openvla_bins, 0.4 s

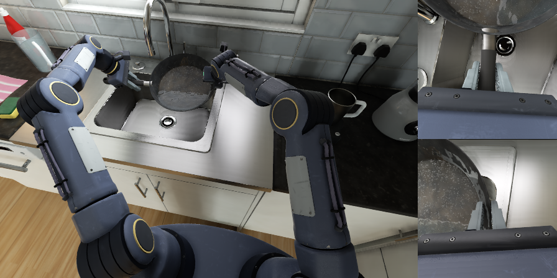R 24 -241 838, -11 -6 99, 99 3 12, 13. L -301 -228 848, 42 28 86, 2 95 -32, 26. Camera 629, 0 -58 -81

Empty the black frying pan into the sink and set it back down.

125 124 124 152 132 129 0 125 121 132 152 133 129 1
